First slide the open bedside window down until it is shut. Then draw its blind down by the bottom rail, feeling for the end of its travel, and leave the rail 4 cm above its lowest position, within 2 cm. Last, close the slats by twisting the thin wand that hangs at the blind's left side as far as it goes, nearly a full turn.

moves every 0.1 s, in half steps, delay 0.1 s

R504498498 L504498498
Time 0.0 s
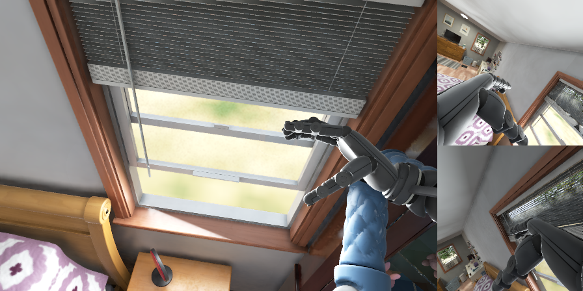C549 R542590322404527490481469593096t517487622i529606624m506607625r482607621e605640357 L507590204502533594599512494096t517513622i529394624m506393625r482393621e506637114

R498504509504498498500t500506502i499494501m500494500r501494500
R491514528511494496500t500511502i499489501m500488500r501488500
R483526552516492492500t500512501i499488501m500488500r501488500
R476536572523490490500t500512500i499488500m500488500r501489500
R472542581528490489500t500510500i499488500m500488500r501488500
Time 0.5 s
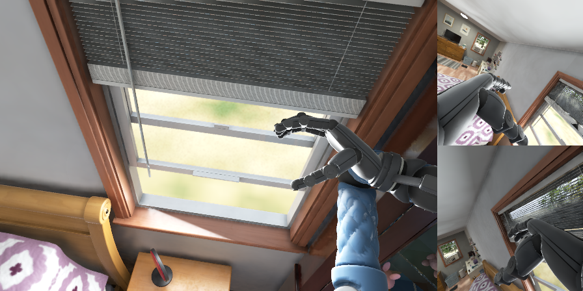C549 R539595330406533488475461589079t517499624i528593625m506595625r483594621e601648360 L507590204502533594599512494096t517513622i529394624m506393625r482393621e506637114

R471548583530490487500t500511500i499489500m500488500r501489500
R472552579531494488500t500512500i499489500m500488500r501488500
R474554573532498491500t500511500i499488500m500488500r501488500
R473558570532502494500t500510500i499489500m500489500r501489500
R474562568531504495500t500509500i499494500m500495500r500495500e464594478
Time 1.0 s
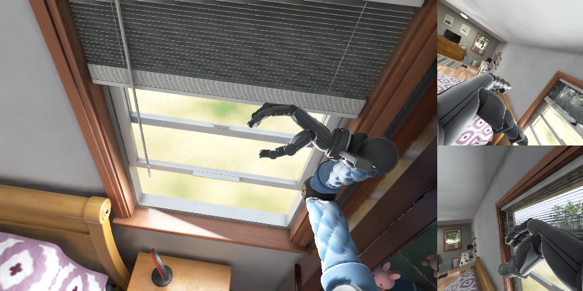C549 R531610353411545494465442573043t517516624i526575625m506576625r485576621e586674362 L507590205502533594599512494096t517513622i529394624m506393625r482393621e506637114

R475564567531508495500t500499500m500499500r500496500e476592472
R475568567531512495500t500507498i500494498m500496499
R475570561528514496500t500502500i500499500m500498500
R475572557527518497500t500506499i500497500m500498500
R477574555527522497500t501512498i500495499m500497499
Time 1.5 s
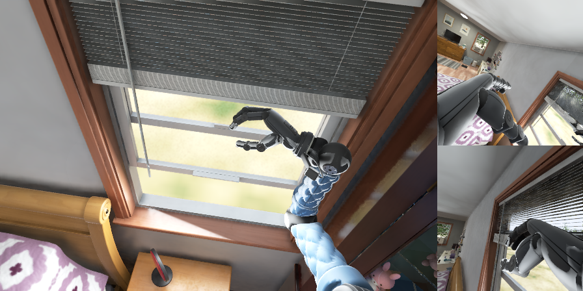C549 R523629373414548515468425558029t517524623i525568624m506570624r485570621e578700354 L507590205502533594599512494096t517513622i529394624m506393625r482393621e506637113

R478576553524526498500t500499500i500502500m500500501
R479572549522528497500m500501501
R479566544518530496500t499494501m500502500
R484560538514532495500
R486552532512534494500
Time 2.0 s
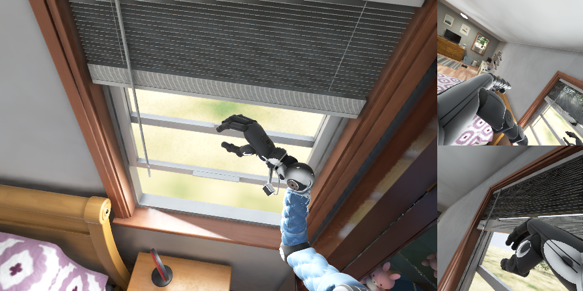C549 R517650388423545546479415548030t517524623i526570625m506570625r485570621e577720339 L507590205502533594599512494096t517513622i529394624m506393625r482393621e506637114

R488542526508536493500
R489534522503536490500
R492524517500534487500
R495518514497534488500
R498510509495534486500
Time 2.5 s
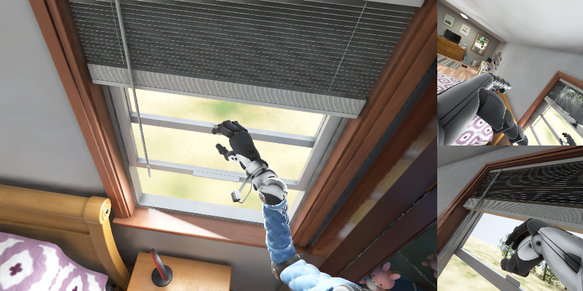C549 R514660396447549569487415550030t517524623i526570625m506570624r485570621e571727329 L507590204502533594599512494096t517513622i529394624m506393625r482393621e506637114

R501502506494532485500
R502496504490532483500
R502494504488530483500
R502492501489526484500
R503490500489524484500
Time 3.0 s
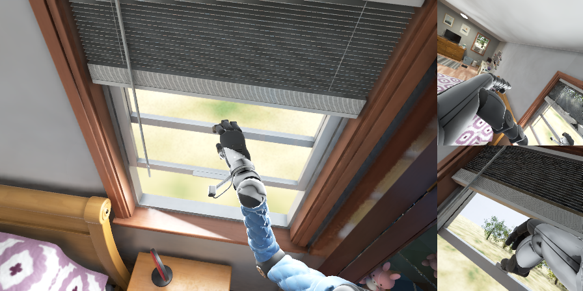C549 R515662398477561576491421561030t517524623i526570625m506570624r485570621e558723330 L507590204502533594599512494096t517513622i529394624m506393625r482393621e506637113

R504490498492518487500
R504492498494512491500
hold
R504496498498502499500
Re502498507
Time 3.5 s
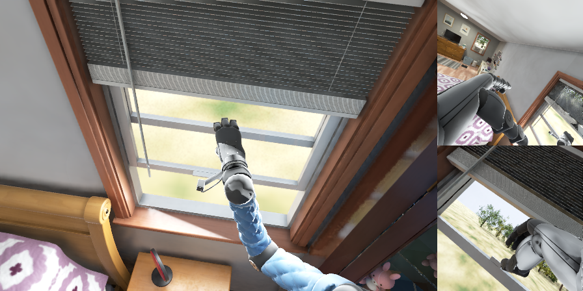C549 R515661398492567574493426566030t517524623i526570625m506570624r485570621e552717333 L507590204502533594599512494096t517513622i529394624m506393625r482393621e506637113

hold
hold
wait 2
R504496498
R505494496
hold
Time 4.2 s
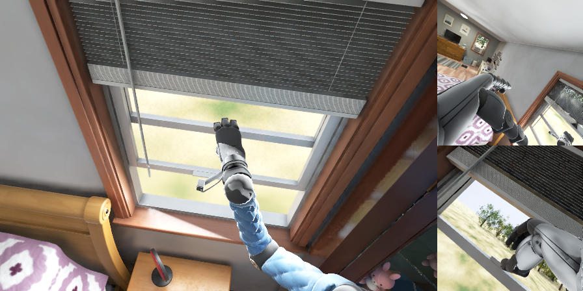C549 R515661398492567574493426567030t517524623i526570625m506570624r485570621e552716334 L507590204502533594599512494096t517513622i529394624m506393625r482393621e506637114

R504496498
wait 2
R504500498 L504500498
R504506498e490510490 L504506498e497510500
R502514497e480522483 L502516497e496520502
R501524498e479530482 L502526497e498530503
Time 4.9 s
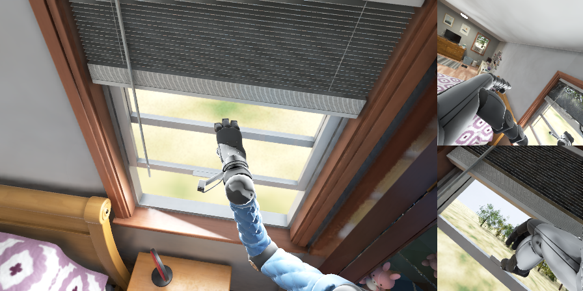C549 R516662398492567574493426567030t517524623i526570625m506570624r485570621e552717333 L507592204502533594599512494096t517513622i529394624m506393625r482393621e506638114

R501532498e482538484 L502532497e498538503
R502540497e485544484 L504540498e496544502
R504546498e487550480 L504548498e497550498
R504546498e489548482 L504546498e498548499
R504538498e488542489 L504540498e497544500
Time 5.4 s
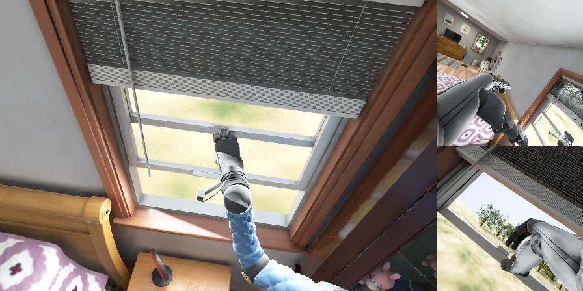C549 R516673398492567574493426567030t517524623i526570625m506570624r485570621e547728328 L507603204502533594599512494096t517513622i529394624m506393625r482393621e505648114

R503534500e489540492 L504536498e498542503
R503538500e489540492 L503538500e498542503
R501540498e490542490 L503540500e499544502
R502540497e492542491 L504540498e497544500
R504536498e490540493 L502538497e497542500
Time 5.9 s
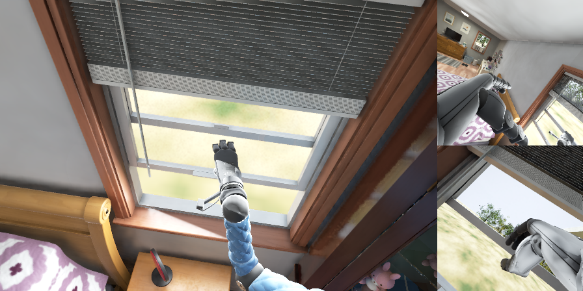C549 R515685398492567574493426567030t517524623i526570625m506570624r485570621e545740326 L507615205502533594599512494096t517513622i529394624m506393625r482393621e505660114

R504538498e490540493 L502538497e497542500
R503538500e490540493 L504538498e496542502
R503538500e490540493 L504540498e496542502
R501536498e490540493 L503538500e497540500
R501538498e492540491 L503538500e497542500
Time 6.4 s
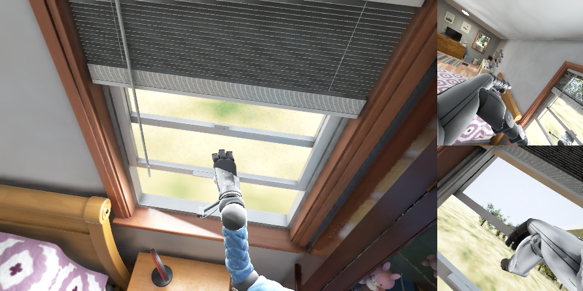C549 R516696398492567574493426567030t517524623i526570625m506570624r485570621e542751324 L507626204502533594599512494096t517513622i529394624m506393625r482393621e504671114

R503536500e492540494 L504536498e496540502
R504536498e492540494 L502538497e496542502
R504534498e489538494 L504534498e496540502
R501538498e489540492 L503538500e497540500
R501538498e490540493 L503538500e497540500
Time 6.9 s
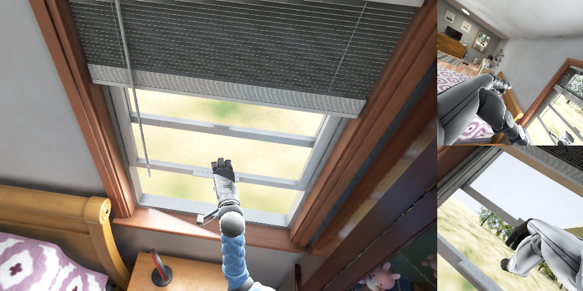C549 R516707398492567574493426566030t517524623i526570625m506570624r485570621e540762322 L507637204502533594599512494096t517513622i529394624m506393625r482393621e503682115

R503538500e490540493 L502538497e496542502
R504534498e488538493 L504536498e495540504
R504536498e487540490 L503538500e496540502
R503536500e487538490 L503536500e496540502
R503534500e486536492 L504534498e496536502
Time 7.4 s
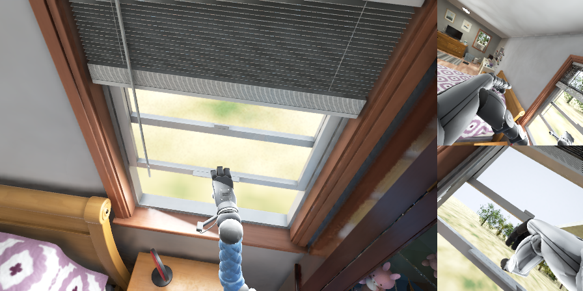C549 R515718398492567574493426567030t517524623i526570625m506570624r485570621e537773320 L507648204502533594599512494096t517513622i529394624m506393625r482393621e503693115

R504526498e482530497 L504526498e496532505
R504516498e481522496 L504518498e495524506
R503508500e483510492 L506508499
R503500500e492502491
R504498498
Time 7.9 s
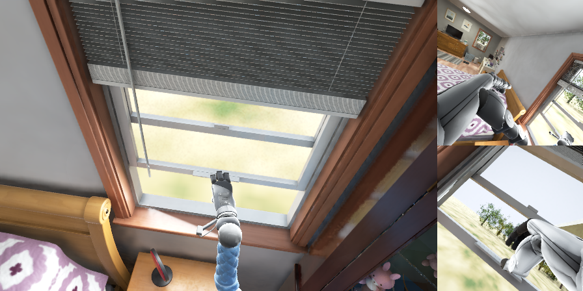C549 R516724398492567574493426567030t517524623i526570625m506570624r485570621e532780319 L507653204502533594599512494096t517513622i529394624m506393625r482393621e502700116

hold
hold
hold
R498508516500508500500
R495520534500516500500
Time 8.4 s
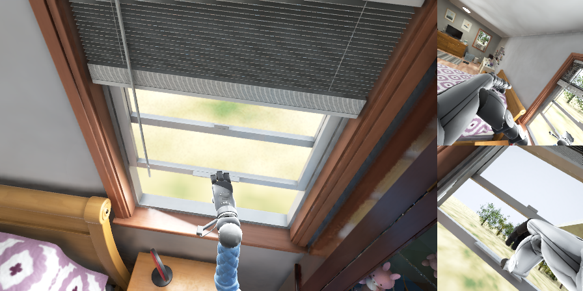C549 R516724398493567574493426567030t517524623i526570625m506570624r485570621e532780318 L507654204502533594599512494096t517513622i529394624m506393625r482393621e502700116

R491530548500524500500
R489532554500526500500
R492530544500522500500
R497528530502516501500
R500526517502510501500
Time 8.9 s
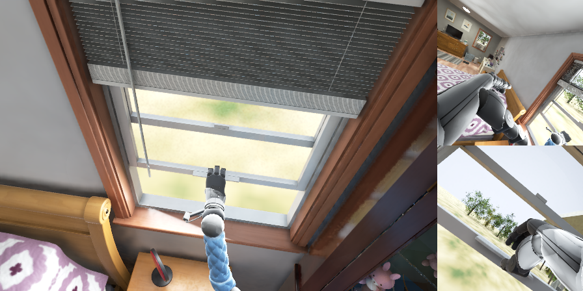C549 R514732411508567574507426567030t517524623i526570625m506570624r485570621e532779318 L507654205502533594599512494096t517513622i529394624m506393625r482393621e502700116

R501526506
R502524501
R503528500
R501542498
R503564500m500497500
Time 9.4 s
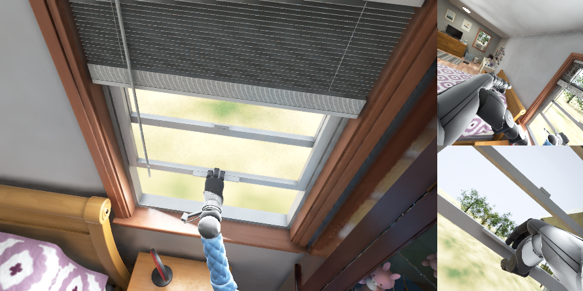C549 R513739412510566575509425565033t517524623i526572625m506574624r485571621e534783316 L507654204502533594599512494096t517513622i529394624m506393625r482393621e502699116

R502588504i500496500m500494500
R502598507i499494499m500492499r500497499
R502602507i499493499m500490499r500496499e544538481
R502602507i499492499m500490499e558538496 L502498504
R501602506m500489499e552532494
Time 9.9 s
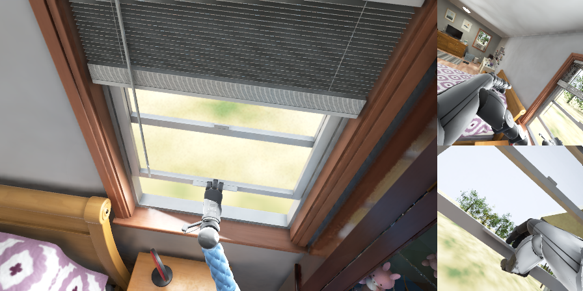C549 R513758412510565576509424564034t517524623i526573625m506575625r485571621e543792310 L507654204502533594599512494096t517513622i529394624m506393625r482393621e502700116

R502602504i499492499m500489499r500497499e550526493
R502602504493500500500m500489498e551524495
R502602504m500489498e540520493
R502602504m500489497r500501500e529516484
R502602501i499494498m500489497r500502501e535512493
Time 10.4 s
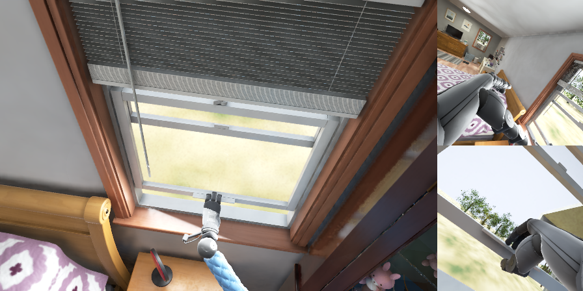C549 R513780412510565576509424564031t517524623i526570625m506572625r485568620e556799309 L507654204502533594599512494096t517513622i529394624m506393625r482393621e502700116

R502602501m500489497e539510504
R502598501e529508501
R503586500m500488497
R501570498
R501552498
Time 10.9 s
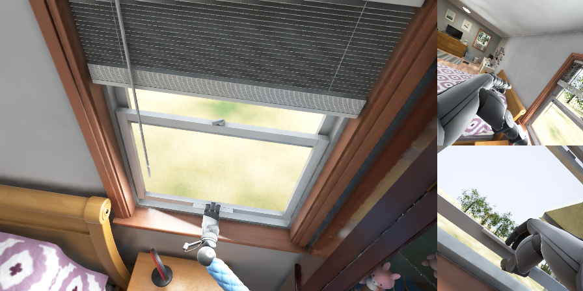C549 R513801412510565575509424565030t517524623i526569624m506571625r485570621e564801308 L507654204502533594599512494096t517513622i529394624m506393625r482393621e502700116

R501540498
R501534498i500496500
R501532498i500497500
R501524498
Ri500498500
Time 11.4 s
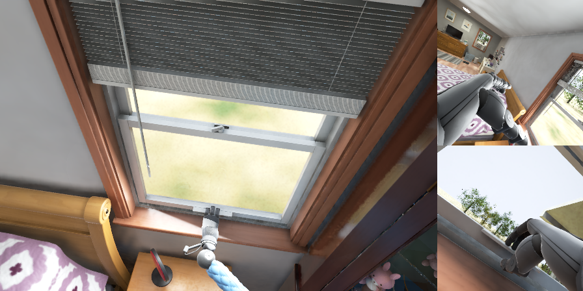C549 R513808413510566575509425565029t517524623i525568624m506570625r485570621e565802308 L507654204502533594599512494096t517513622i529394624m506393625r482393621e502700116

R502512497
Ri500499500
R501512498
R501514498i500499499m500490496
R501518498i500500499
R501520498
R501520498
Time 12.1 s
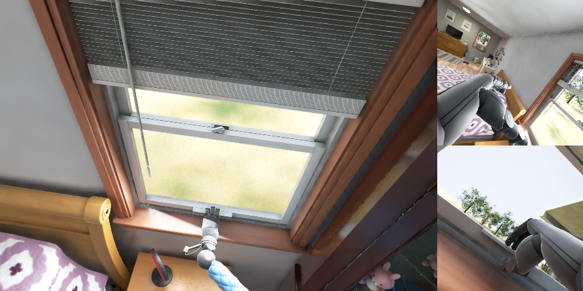C549 R513809413510566575509425565029t517524623i526569624m506570625r485570621e565802308 L507654204502533594599512494096t517513622i529394624m506393625r482393621e502700116

R501518498
R501518498i500500501
R501522498
R501524498
R501526498m500488496
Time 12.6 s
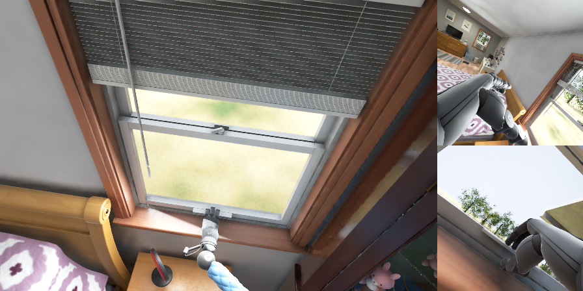C549 R513810412510565575509424565031t517524623i526570625m506572625r485570621e565802308 L507654204502533594599512494096t517513622i529394624m506393625r482393621e502700116

R502528501m500487496
R500500503500500500500m500486496
R502500501496500499500m500485496
R502502501494500501500i500498499
Ri500500499
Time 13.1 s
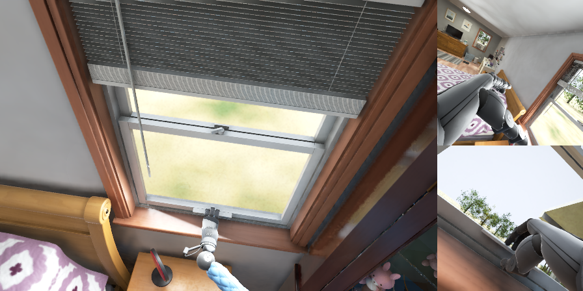C549 R513809413511564576508423564028t517524623i526570625m506568623r485570621e565802308 L507654204502533594599512494096t517513622i529394624m506393625r482393621e502700116

Ri500501500m500491498
R503508500
Rm500492498
R502494494494500498500
R499474484494502495500m500493498
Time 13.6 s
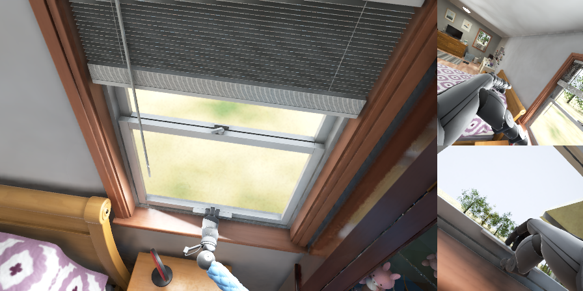C549 R513809412510565575508424565029t517524623i526570625m506567624r485570621e565802308 L507654204502533594599512494096t517513622i529394624m506393625r482393621e502700116

R496448479495504486500m500496499
R491428478497504473500m500506502
R489422482497506468500m500508502
R489426484496506465500m500507502
R490428487497506463500t500494500i500505500m500509501r500505500
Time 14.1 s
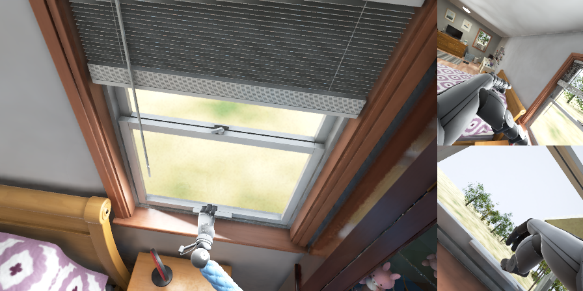C549 R511794407527565571496427568028t517524623i526570625m506567624r485570621e560801307 L507654204502533594599512494096t517513622i529394624m506393625r482393621e502700116

R490430487497506463500t500492500i501508500m500510500r499508500
R491430486497506463500t500493500
R491430486497506463500m500504500
R490432487496506465500
R491432488496506465500
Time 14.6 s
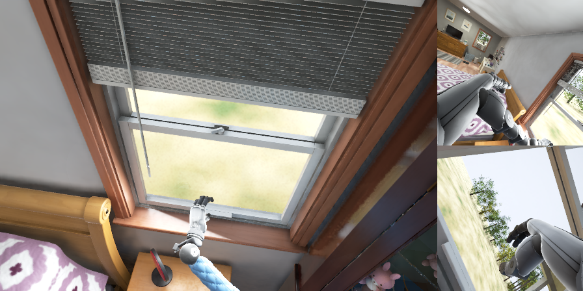C549 R509775404552553567475434571045t517516623i526578625m506578624r485578621e550795310 L507654204502533594599512494096t517513622i529394624m506393625r482393621e502700116

R492432487497506463500
R492430487497506463500
R491432488497506463500
R491430488497506463500
R491430488497506463500
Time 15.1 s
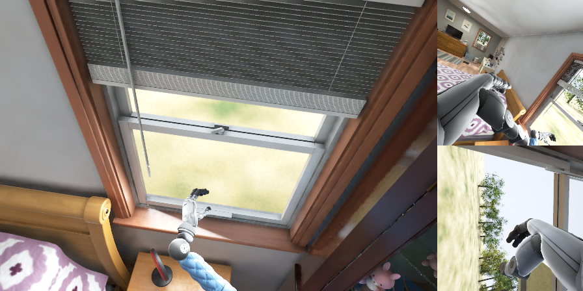C549 R506756401571533562458449575046t517516623i526578625m506578625r485578621e541788315 L507654204502533594599512494096t517513622i529394624m506393625r482393621e502700116

R493430490496506465500
R493432490496506465500
R494430491497506463500
R494430491497506463500
R494428491499506464500
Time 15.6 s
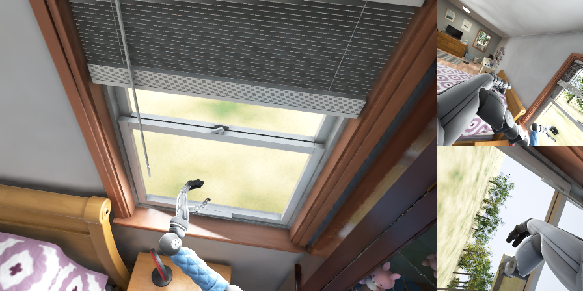C549 R504736398582509557448468579046t517516623i526578625m506578625r485578621e534780319 L507654204502533594599512494096t517513622i529394624m506393625r482393621e502700116

R495428494499506464500
R496428495497506463500
R496430495496506465500
R495430496496506465500
R498428499497508463500
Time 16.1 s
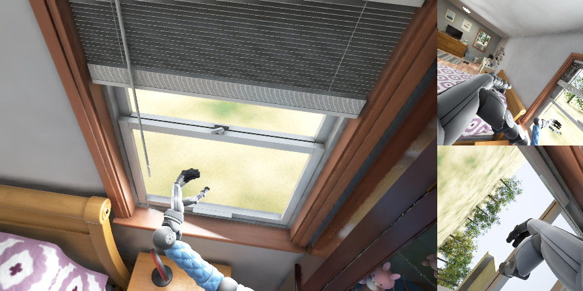C549 R502716396583482552446489583046t517516623i526578625m506578625r485578621e528772322 L507654204502533594599512494096t517513622i529394624m506393625r482393621e502700116

R497428500499508464500
R496430502499506464500
R498428503497506463500
R499430504497508463500
R501430506499508464500
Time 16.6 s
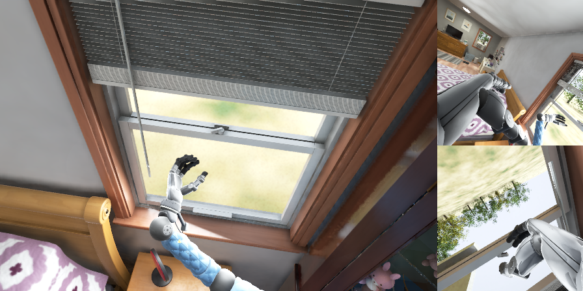C549 R500696397576455547452509587046t517516623i526578625m506578625r485578621e525763327 L507654204502533594599512494096t517513622i529394624m506393625r482393621e502700116

R500430507499508464500
R500430507497508463500
R501432508496510465500
R502434511498510466500
R500434513499508464500
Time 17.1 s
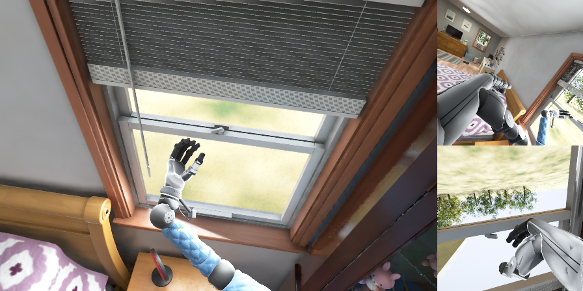C549 R499677399561433543466526590046t517516623i526578625m506578625r485578621e523754331 L507654204502533594599512494096t517513622i529394624m506393625r482393621e502700116

R500434513499508464500
R500434513499510464500
R502434514499510464500
R502434514499510464500
R502436514497510463500
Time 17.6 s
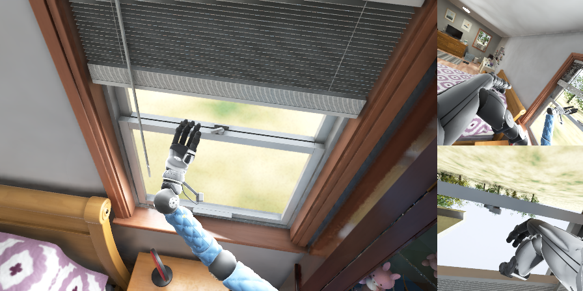C549 R498659404538416539485536592046t517516623i526578625m506578625r485578621e523744335 L507654204502533594599512494096t517513622i529394624m506393625r482393621e502700116

R503438512498510466500
R502442511498510469500
R503452510497508473500
R502464507497506480500
R502476504500502487500
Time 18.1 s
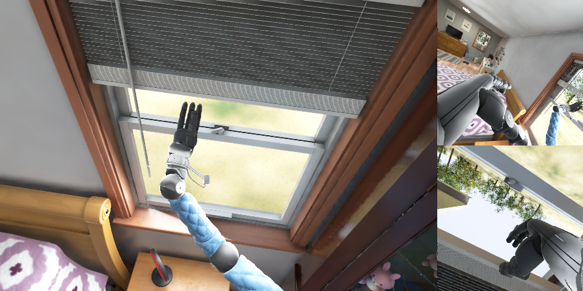C549 R497644407517410539504541591046t517516623i526578625m506578625r485578621e524734338 L507654204502533594599512494096t517513622i529394624m506393625r482393621e502700116

R503486500
R504494498501500498500
hold
hold
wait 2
R506486499499502494500
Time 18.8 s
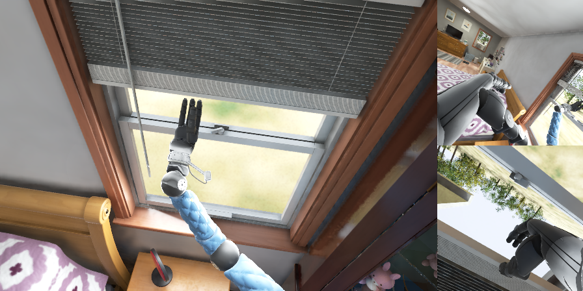C549 R496642408513409539507540591046t517516623i526578625m506578625r485578621e524733339 L507654204502533594599512494096t517513622i529394624m506393625r482393621e502700116

R508474503498504489500
R509466504498502489500
R508462503498502489500
R504460501
R504462498t500504500i500497500m500497500r500497500
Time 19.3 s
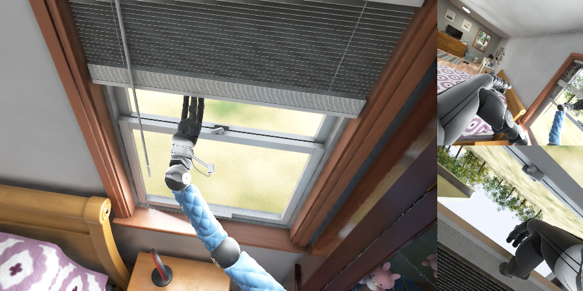C549 R497635409506409540513541590046t517516623i526578625m506578625r485578621e524728339 L507654204502533594599512494096t517513622i529394624m506393625r482393621e502700116

R502468497t500506500i500495500m500495500r500495500
R502474497i500495500m500495500r500495500
R502484497t500504500i500495500m500495500r500494500
Rt500503500i500495500m500495500r500499500
Rt500503500i499495500m500499500
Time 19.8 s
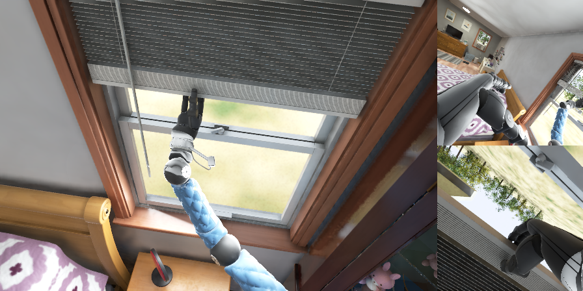C549 R497629410506409540513541590034t517522623i526572625m506572625r485573621e524721338 L507654205502533594599512494096t517513622i529394624m506393625r482393621e502700116

Rt500503500i500501500m500501500
R503494492t500503501i500501500
Rt500503500
Rt500504500
Rt500505500
